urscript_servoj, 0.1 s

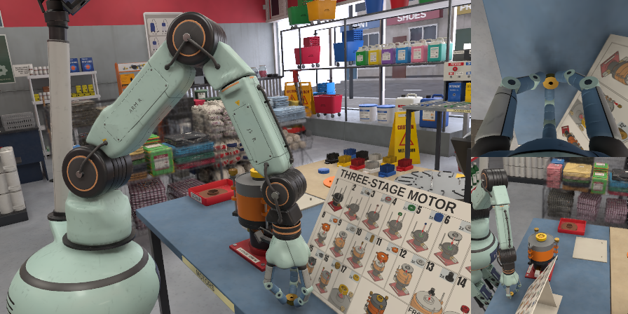R joints 48 34 118 16 23 -39, 266 -325 826, 0 0 -100, 92 -39 0, 20, tips 0 -15 146, 16 10 146, -17 10 146. Torso joints 273. Base. Camera -186 -898 1327, 50 83 -24, 85 -53 -8
servoj([0.8345, 0.5994, 2.0547, 0.2739, 0.4048, -0.6804])
rq_move(219)
set_thumb([0.000, -0.015, 0.146])
set_index([0.016, 0.010, 0.146])
set_middle([-0.017, 0.010, 0.146])
set_torso([0.273])
set_base([0.000, 0.000, 0.0000])

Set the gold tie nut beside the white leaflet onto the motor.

servoj([0.8399, 0.5246, 2.0635, 0.2388, 0.4702, -0.7668])
rq_move(246)
set_thumb([0.000, -0.005, 0.141])
set_index([0.003, 0.002, 0.139])
set_middle([-0.003, 0.002, 0.139])
set_base([0.000, 0.000, 0.0003])
